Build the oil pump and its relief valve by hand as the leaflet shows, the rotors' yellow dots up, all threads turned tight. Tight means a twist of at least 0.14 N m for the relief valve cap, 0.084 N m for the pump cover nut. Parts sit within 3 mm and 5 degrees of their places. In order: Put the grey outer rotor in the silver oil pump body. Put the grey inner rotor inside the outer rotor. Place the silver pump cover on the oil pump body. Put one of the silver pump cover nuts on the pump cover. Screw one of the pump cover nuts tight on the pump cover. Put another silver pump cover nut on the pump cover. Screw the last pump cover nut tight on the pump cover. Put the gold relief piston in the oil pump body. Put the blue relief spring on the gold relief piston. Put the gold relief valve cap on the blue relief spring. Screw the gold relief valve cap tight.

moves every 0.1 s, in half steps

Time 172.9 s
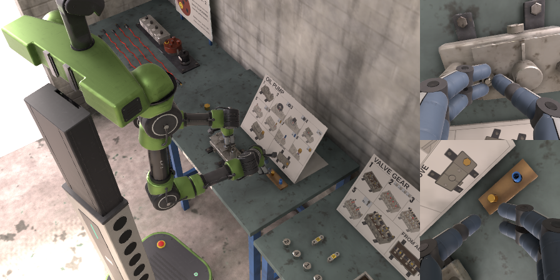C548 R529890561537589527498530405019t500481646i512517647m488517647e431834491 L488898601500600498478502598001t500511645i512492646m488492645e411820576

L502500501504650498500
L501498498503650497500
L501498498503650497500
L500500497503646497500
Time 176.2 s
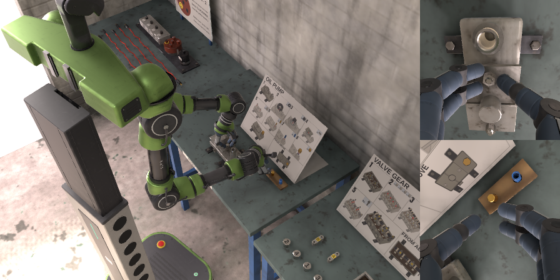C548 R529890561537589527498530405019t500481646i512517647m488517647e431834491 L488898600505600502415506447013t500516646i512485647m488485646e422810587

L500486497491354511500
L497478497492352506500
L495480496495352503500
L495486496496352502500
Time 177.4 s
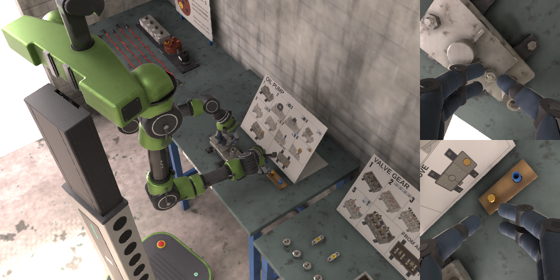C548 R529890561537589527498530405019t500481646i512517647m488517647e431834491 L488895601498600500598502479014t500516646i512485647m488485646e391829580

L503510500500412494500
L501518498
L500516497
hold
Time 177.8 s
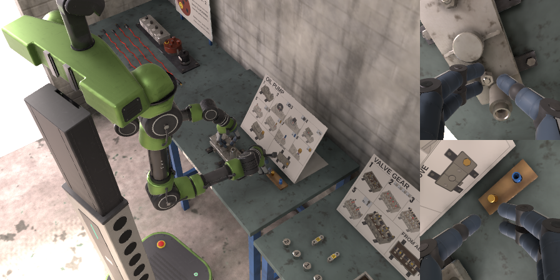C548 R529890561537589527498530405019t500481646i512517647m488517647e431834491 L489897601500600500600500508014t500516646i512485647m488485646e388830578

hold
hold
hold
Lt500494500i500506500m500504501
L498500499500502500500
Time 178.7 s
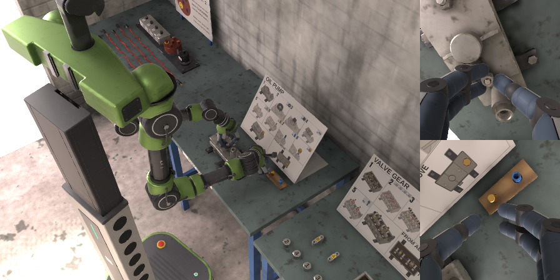C548 R529890561537589527498530405019t500481646i512517647m488517647e431834491 L489898600500600500600500498005t500512646i512490647m488489647e389830578

L497498497500610500500t500490496i500507497m500506497
L497498497500632500500i500506498
L497500500498642499500
L496502499497648497500t500491496m500501500
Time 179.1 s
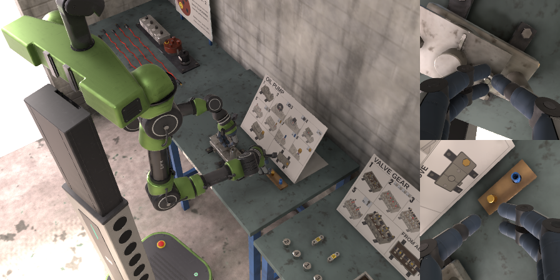C548 R529890561537589527498530405019t500481646i512517647m488517647e431834491 L489898600498600502582502443001t500510645i512492646m488492645e394827582

L496502499496650499500
L496500499496650499500
L494500500497650500500
L496500502497650500500
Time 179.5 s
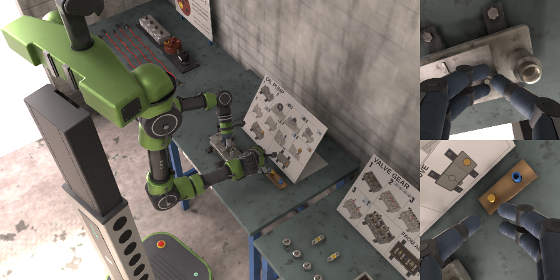C548 R529890561537589527498530405019t500481646i512517647m488517647e431834491 L488898600500600502507502400000t500510645i512491646m488494645e407820588

L495500503498650499500t500492497i500506497m500499500
L495500503498650499500
L495500503503650497500
L495498503504648495500
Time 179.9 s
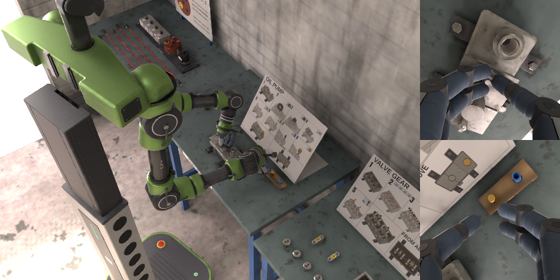C548 R529890561537589527498530405019t500481646i512517647m488517647e432834491 L488898600503600501433503426001t500511645i512493645m488492645e420811589

L495498503505648497500
L496498505508648499500
L497498503507650504500
L499498504508650506500
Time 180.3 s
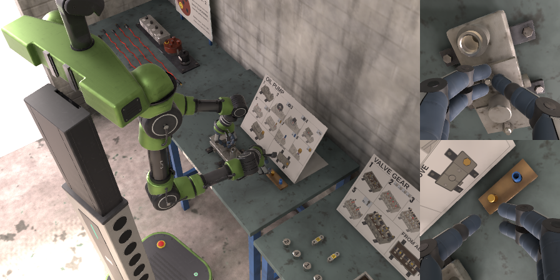C548 R529890561537589527498530405019t500481646i512517647m488517647e431834491 L487898600505600500400505495001t500510645i512493645m488492645e424808585

L500498506505650510500
L502498504505650510500
L502498504505650507500
L502498504505650504500
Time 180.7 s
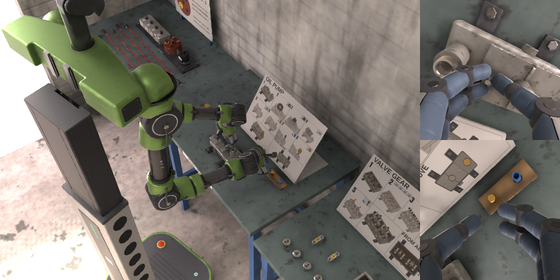C548 R529890561537589527498530405019t500481646i512517647m488517647e431834491 L488898601501600499421502561001t500510645i512492645m488492645e421812579

L503498503504650501500
L503502503503650500500i500503499
L502502501503650500500
L503500500501650498500
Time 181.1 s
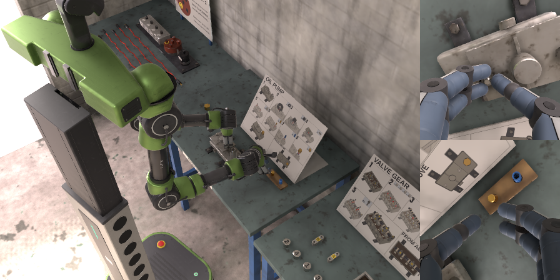C548 R529890561537589527498530405019t500481646i512517647m488517647e431834491 L488898601499600498498502600001t500510645i512492646m488491646e407822576

L501500498503650497500
L501500498503650497500
L500500497504646495500
L500500497501640496500
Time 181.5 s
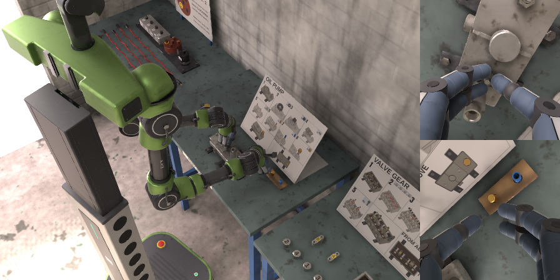C548 R529890561537589527498530405019t500481646i512517647m488517647e431834491 L489898601498600499570502571001t500510645i512492646m488491646e394828576

L500500497502616494500
L500500500502576494500
L498498499501540496500
Li500505499m500504499
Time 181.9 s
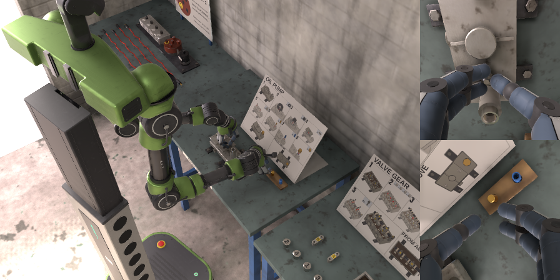C548 R529890561537589527498530405019t500481646i512517647m488517647e431834491 L489898601500600500593500537001t500509645i512492646m488490646e389830577

hold
hold
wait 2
L497500500500498500500t500496498i500503499m500502499
L497500500500490500500t500499500i500501500m500501500
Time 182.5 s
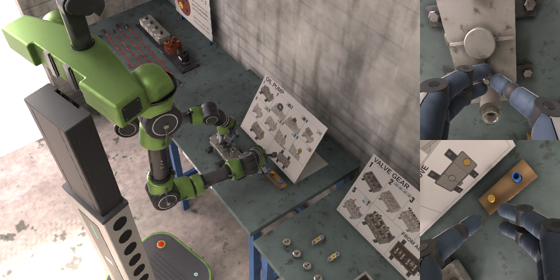C548 R529890561537589527498530405019t500481646i512517647m488517647e431834491 L489898601500600500593500536001t500509645i512492646m488490646e389830577

L497500500500458500500t500501500i500498500m500499500
L496500502500422500500t500503500i500497500m500497500
L496492502500390500500t500504500i500495500m500496500
L496482502501370498500m500496500
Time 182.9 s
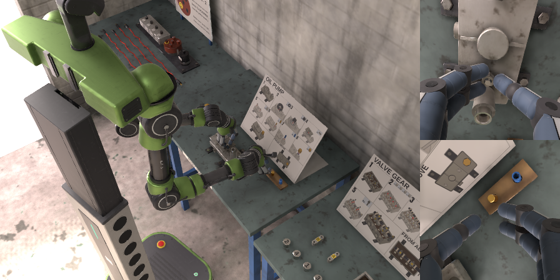C548 R529890561537589527498530405019t500481646i512517647m488517647e431834491 L489898601499600499582501557006t500512645i512490646m488489646e391829576

L499476502503358497500t500502499i500497500
L499482502504352498500i500498500
L499488502504352498500t500501500i500498500
L499492502503352500500
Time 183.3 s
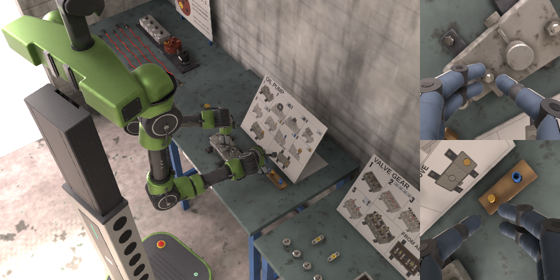C548 R529890561537589527498530405019t500481646i512517647m488517647e431834491 L488896601500600499511501599012t500515645i512486646m488486646e401825575

L496494502503352500500t500501501
L496496502502352501500
L494496500500352500500
L493496499500352497500
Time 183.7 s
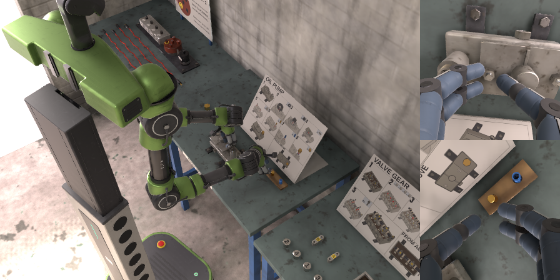C548 R529890561537589527498530405019t500481646i512517647m488517647e431834491 L488896601501600500437501578013t500516646i512485646m488485646e416816577

L491496498500352494500
L491496498498352493500
L494504498497352495500
L496514499495352496500
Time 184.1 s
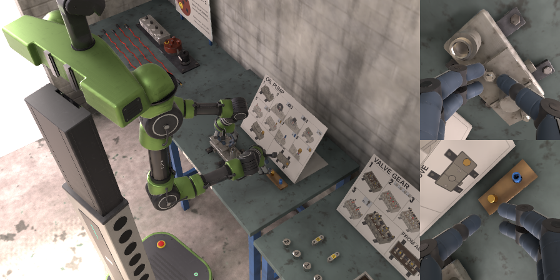C548 R529890561537589527498530405019t500481646i512517647m488517647e431834491 L488896600505600501401505509013t500516646i512485646m488485646e422810583

L496516499494352500500
L498510499492352503500
L498496499492352506500
L498482499492352506500
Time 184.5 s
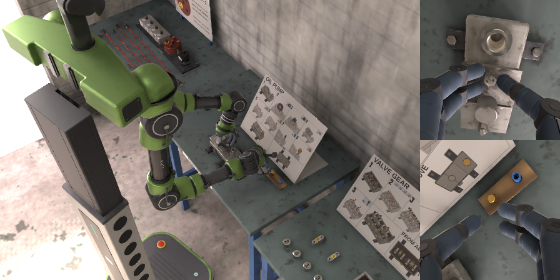C548 R529890561537589527498530405019t500481646i512517647m488517647e431834491 L488898600504600502424504435014t500516646i512485646m488485646e422809589

L497478497493352505500
L497482497495352503500
L497490497496352502500
L498496496497352500500
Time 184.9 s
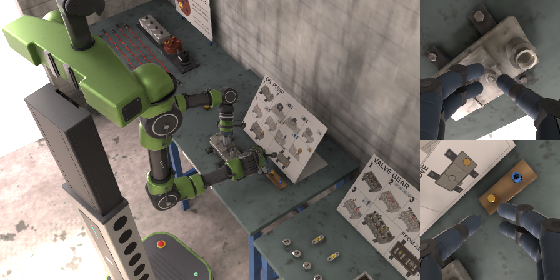C548 R529890561537589527498530405019t500481646i512517647m488517647e431834491 L489896600500600502494502400014t500516646i512485646m488485646e411818589

L497498497497352500500
L498498499497352497500
L498496499500352497500
L498496499500352497500
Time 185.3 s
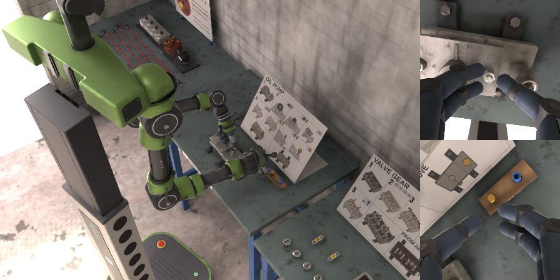C548 R529890561537589527498530405019t500481646i512517647m488517647e431834491 L489896600499600501559502420014t500516646i512485646m488485646e397826584

L500496500500354497500
L500498500500358494500
L503502500500384494500
L503514497500426494500
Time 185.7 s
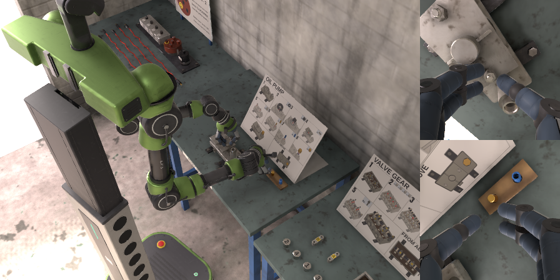C548 R529890561537589527498530405019t500481646i512517647m488517647e431834491 L489896601499600500600501492013t500516646i512485646m488485646e389830579

L501518498
hold
hold
hold
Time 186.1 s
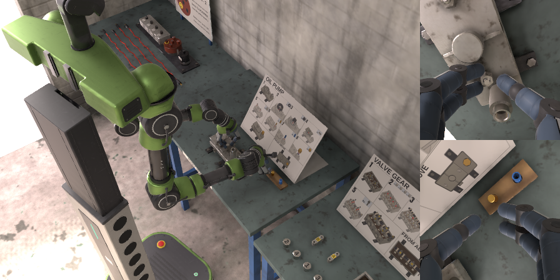C548 R529890561537589527498530405019t500481646i512517647m488517647e431834491 L489898601500600500600500508014t500516646i512485646m488485646e388830578

hold
Lt500495500i500504500m500504500
Lm500505500
L498500499500502500500t500494500i500505500
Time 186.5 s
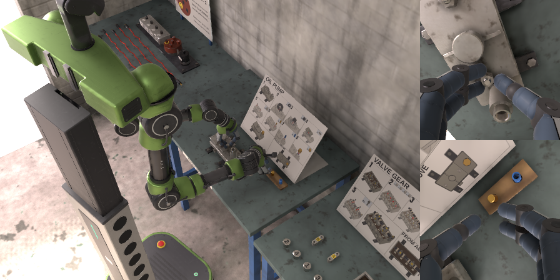C548 R529890561537589527498530405019t500481646i512517647m488517647e431834491 L489898601500600500600500508008t500513646i512488647m488487647e388830578

L498500499500508500500t500494500i500505500m500499500
L498500499500540500500t500499500i500505500m500499500
L497500497502578501500t500497498i500502499m500504499
L497500497500612500500t500494497i500503498m500508498
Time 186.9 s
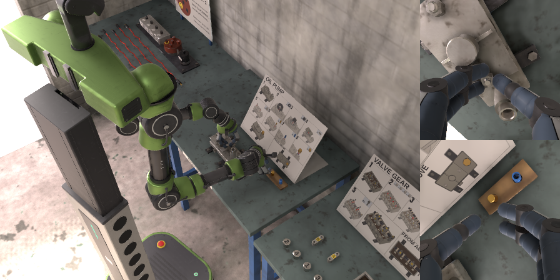C548 R529890561537589527498530405019t500481646i512517647m488517647e431834491 L489898601499600500600501492006t500512646i512490647m488487647e389829579

L497500497500632500500t500493497i500503498
L497500500498642499500t500492497i500504498m500505498
L497502500496648499500t500492497
L497504500496650499500t500492496m500503498
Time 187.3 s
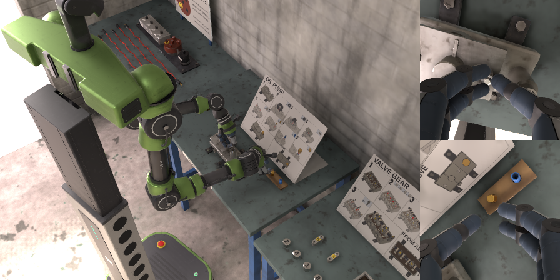C548 R529890561537589527498530405019t500481646i512517647m488517647e432834491 L489898600499600502562502421001t500510645i512492646m488493645e397826584

L494502500496650499500i500504499m500502499
L494500500497648500500
L496500502497648500500
L495500503498648499500i500505498
